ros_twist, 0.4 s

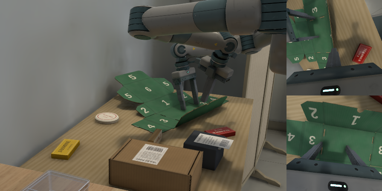R 566 -151 18, -31 0 -95, -1 100 0, 99. L 420 -25 111, 32 -7 -95, -95 -2 -31, 0. Base. Camera -303 1220 573, 61 -73 -31, -76 -65 3

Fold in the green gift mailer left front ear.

right_twist: {linear: {x: 0.000, y: -0.002, z: 0.000}, angular: {x: 0.00, y: 0.00, z: 0.00}}
right_gripper: {position: 0.100}
left_twist: {linear: {x: -0.023, y: 0.082, z: -0.036}, angular: {x: -0.14, y: 0.05, z: -0.02}}
left_gripper: {position: 0.000}
cmd_vel: {linear: {x: 0.000, y: 0.000}, angular: {z: 0.002}}
